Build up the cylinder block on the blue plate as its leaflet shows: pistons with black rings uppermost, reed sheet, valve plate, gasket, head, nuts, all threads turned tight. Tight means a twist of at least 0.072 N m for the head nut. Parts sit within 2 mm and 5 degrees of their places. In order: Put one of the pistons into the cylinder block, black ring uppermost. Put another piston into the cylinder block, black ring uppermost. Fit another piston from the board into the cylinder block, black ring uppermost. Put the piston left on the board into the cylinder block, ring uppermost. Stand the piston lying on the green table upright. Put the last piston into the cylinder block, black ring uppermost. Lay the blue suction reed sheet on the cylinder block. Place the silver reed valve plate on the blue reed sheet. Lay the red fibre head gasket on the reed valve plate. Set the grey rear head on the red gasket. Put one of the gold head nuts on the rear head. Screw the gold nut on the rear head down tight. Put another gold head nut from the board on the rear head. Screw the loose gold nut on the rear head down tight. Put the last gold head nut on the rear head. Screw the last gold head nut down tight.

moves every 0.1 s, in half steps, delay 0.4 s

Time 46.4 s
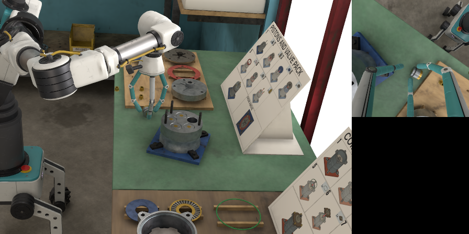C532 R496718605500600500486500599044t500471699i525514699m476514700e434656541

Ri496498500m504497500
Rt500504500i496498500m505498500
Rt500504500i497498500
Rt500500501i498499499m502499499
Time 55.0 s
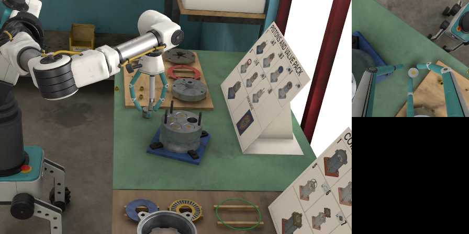C532 R496715607500600500486500599043t500472699i524514699m475514699e435655542

hold
R496498507
R493498510t500502500i498499500m502499500
Rt500504500i496498500m504498500
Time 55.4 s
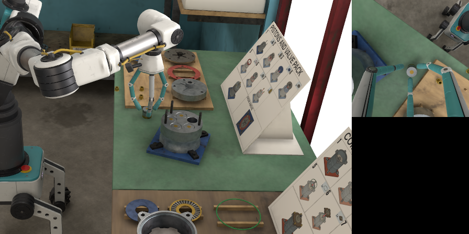C532 R495715607500600500486500599043t500472699i524514699m475514699e435654543

Rm504498500
Rt500504500i496498500m504498500
Rt500504500i496498500m504498500
Rt500504500i496498500m504498500
Rt500504500i496498500m504498500
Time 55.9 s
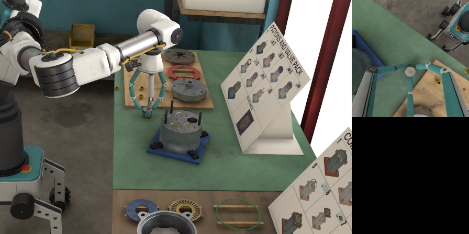C532 R495715608500600500486500599036t500476699i521512699m479512699e436654543

Rt500499500i496497500m499500500
Rt500502500i496498499m504497499
Rt500507498i491495497m510494497
Rt500510497i490494496m513493496
hold
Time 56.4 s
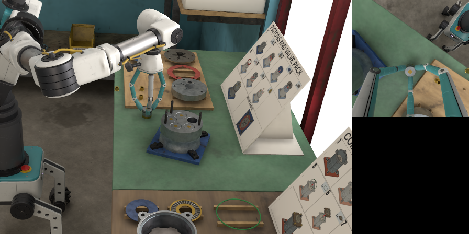C532 R495715608500600500486500599029t500479699i517510700m482511700e436654543

hold
R497478503t500507498
R499456501
R500422500
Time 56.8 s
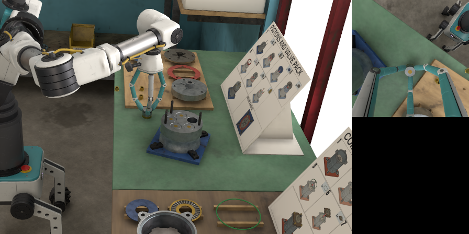C532 R495715608500600500486500599026t500480699i516509699m482510700e436654543

R503392497e502464513
R514364488500502500500e505450521
R526348475e507444525
R549352452500502500500
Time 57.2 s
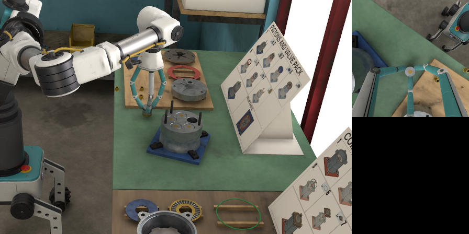C532 R495710608500600500486500599026t500480699i516509699m482510700e436652543

R570370431500502500500
R593406406500504500500
R609442391t500509498i489494496m513492496
R617474382t500510497i487493495m514491495
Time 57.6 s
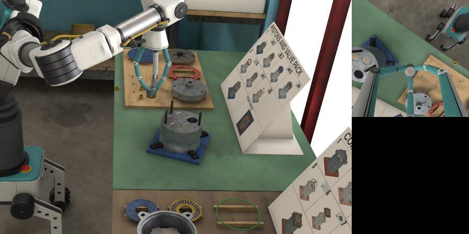C532 R499689605500600500487500599026t500480699i516509699m483510700e437644547

R617496382499504499500t500511497i485492495m516490494e544492537
R596530403e540502528
R569558430
R538570459i486492495
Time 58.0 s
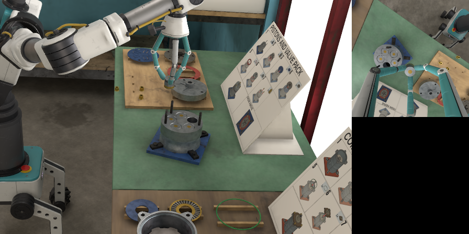C532 R515677589499600501488499599026t500480699i516509699m483510700e441640552

R517566481
R505548494t500507498i491494497m511493496
R500532500
R499518501
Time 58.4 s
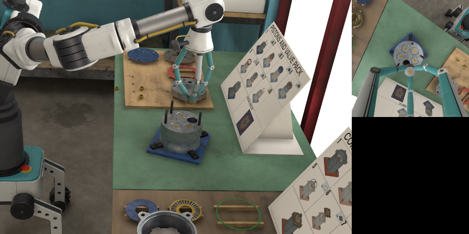C532 R528686576499600501490499599026t500480699i516509699m483510699e446641555

R497510503
hold
hold
hold
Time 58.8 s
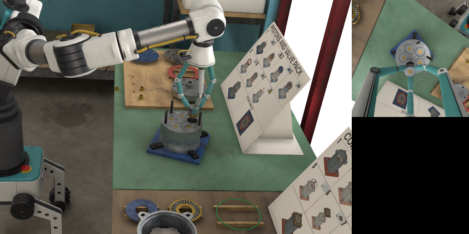C532 R529691575500600500490500599026t500480699i516509699m482510699e445644553

hold
R496500502
R496504502
R496508502
R497510503
R497510503
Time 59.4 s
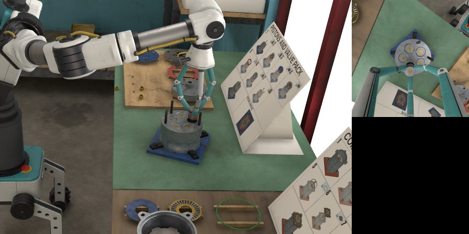C532 R529692575500600500490500599026t500480699i516509699m482510699e445645552

R497510503
R497510503
R497510503
R497512503
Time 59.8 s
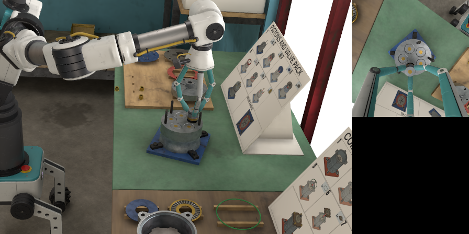C532 R529693575500600500490500599026t500480699i516509699m482510699e445646552

R497512503
R496510502
R496510502
R496510502t500505499i494497498m507495498
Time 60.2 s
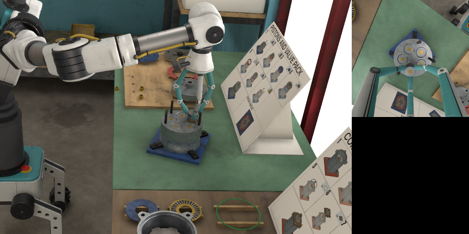C532 R529696575500600500490500599026t500480699i516509699m482510699e445647551

Rt500501500i498499500m502499500
R499502501t500499500i501500500m499500500
Rt500499500i501501500m499501500
Rt500498500i502501500m498501500
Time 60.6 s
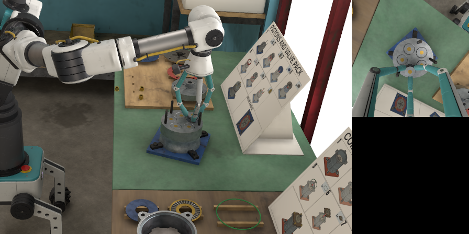C532 R529698575500600500490500599027t500480699i516509699m482510700e445648551

Rt500498500i502501500
Rt500497500i504502500m497502500
Ri504502500
Rt500498500
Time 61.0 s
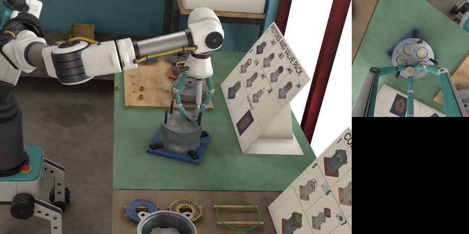C532 R529699575500600500490500599030t500478699i518510700m481511700e445648551

hold
hold
hold
R497476503
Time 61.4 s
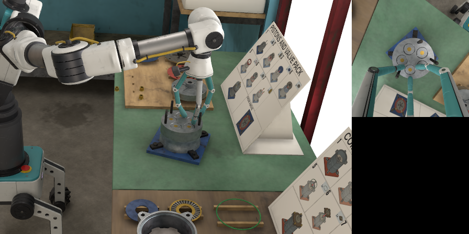C532 R529699575500600500490500599038t500475699i522512700m478513700e445648551

R496452504t500497500i502501499m498501499
R494416513t500492500i507504499m493504499
R489396530t500487500i511507500m489507500e514454532
R474408576500496500500t500484500i514509500m486508500e510454531
R459436622497492500500t500483500i515509500m485509500
R447466660499488501500t500483500i516509500m485509500
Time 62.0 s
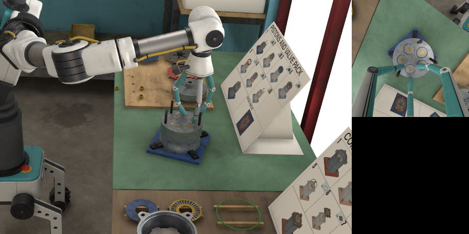C532 R529695575500600500490500599042t500472699i523513699m477513699e445646552

R442484677499486501500t500484500i515509500m485509500
R441492684500486500500t500484500i515509500m485509500
R440496686501486501500t500484500i515508500m485509500e532476545
R440498686501486501500t500489500i511506500m489506500
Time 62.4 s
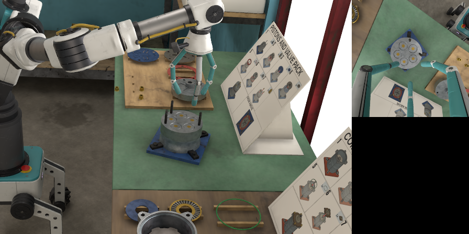C532 R524682590500600500487500599088t500449699i543525699m457525700e447639556

R438498684501486501500t500494500
R438498684501486501500
R438498684503486500500e547468585
R440498686503486500500e546468593
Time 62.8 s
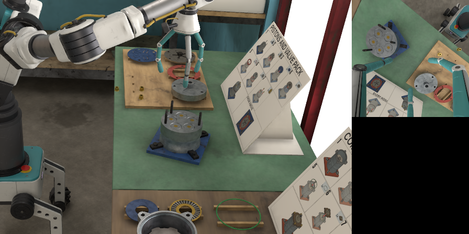C532 R517681615500600499480501598127t500430700i560535700m440535700e451635563

R440498686503486500500e545466605
R440498686501486501500e544470613
R438502684501486501500e540472620
R438506684501486501500
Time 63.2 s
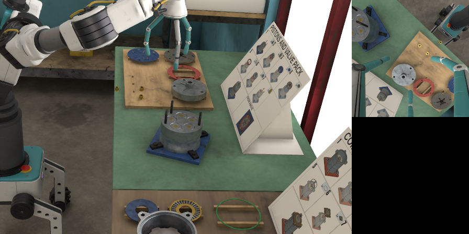C532 R507681648500600499472501596134t500427700i564537699m437537700e458629576

R440516683501486499500
R442536677501486499500
R446560667503486500500
R453584641503486500500
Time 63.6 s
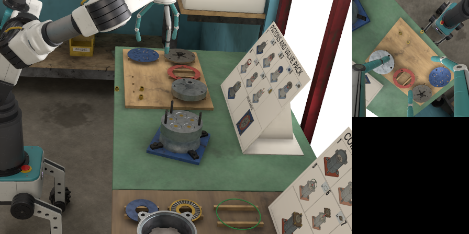C532 R498682676500600499465501594134t500427700i564537699m437537700e465623596

R463602609503488500500
R475600569503490500500
R485588538
R491562516
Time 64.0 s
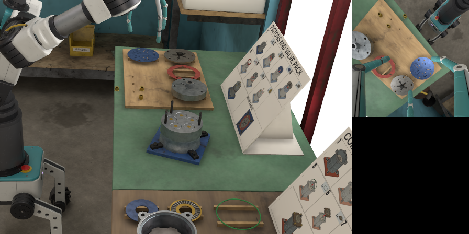C532 R490689703500600499458501591134t500427700i564537699m437537700e470623617

R495542506500498500500
R497524503
R499514501
hold
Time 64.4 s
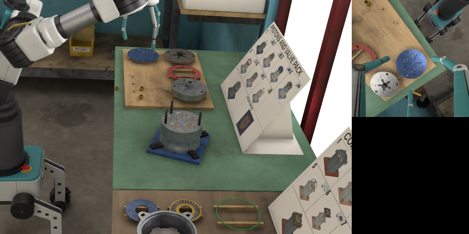C532 R487703711500600500454500589134t500427700i564537699m437537700e474629623

hold
hold
R497510500
R497522500
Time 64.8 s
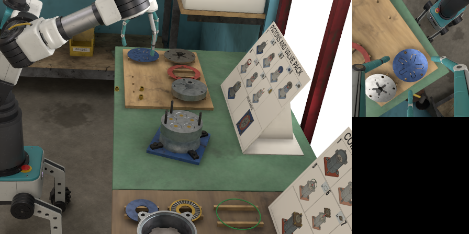C532 R487707712500600500454500589134t500427700i564537699m437537700e474630624

R497534500e506510500
R497538500e508512500
R497538500
R497534500
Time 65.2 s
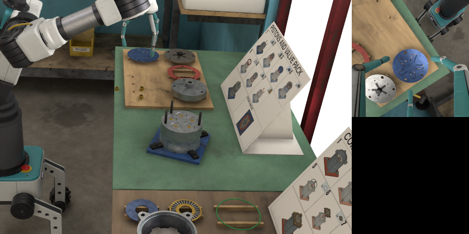C532 R487710712500600500453500589134t500427700i564537699m437537700e475631623

R497524500
hold
hold
Rt500502500i497499500m502499500
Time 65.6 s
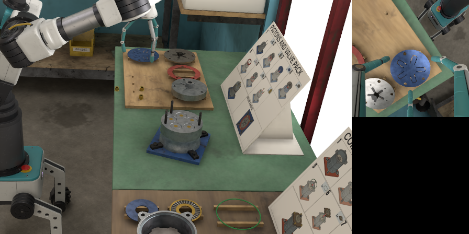C532 R487716711500600500453500589134t500427700i564537699m437537700e476632624

Rt500505500i496497500m504498500
Ri496497500
Rt500505500i496497500m504498500
Rt500505500i495498500m504498500
R499498501t500505500i495498500m504498500
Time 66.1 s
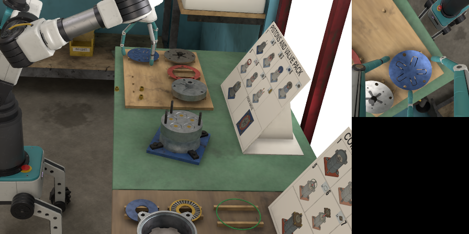C532 R487717711500600500453500589129t500429700i561536699m438536700e476633624

Rt500499500i495497500m500499500
Rt500503500m504497500
hold
Ri498499500m505498500
hold
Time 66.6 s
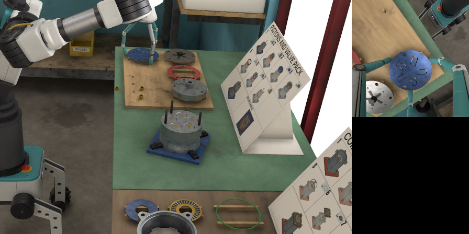C532 R487717711500600500453500589120t500434699i557533699m442534699e476633623

Ri497498501
Rm503498501
hold
hold
R499478501
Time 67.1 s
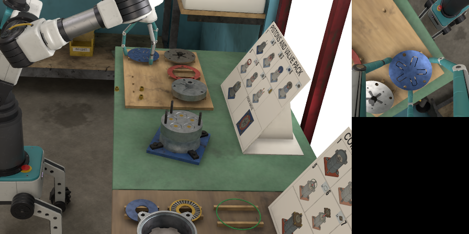C532 R487717711500600500453500589119t500434699i557533700m442534700e476633623

R499452501
R500414494500492500500
R501384484500480500500
R509360457500466500500
R516354426500456500500
R526368388500450500500
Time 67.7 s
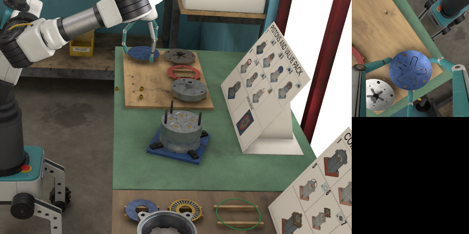C532 R487711711500600500453500588119t500434699i557533700m442534700e475631623

R531394358500446500500
R537426337500446500500
R540452325499444499500e475526361
R543474318497444500500e469534361
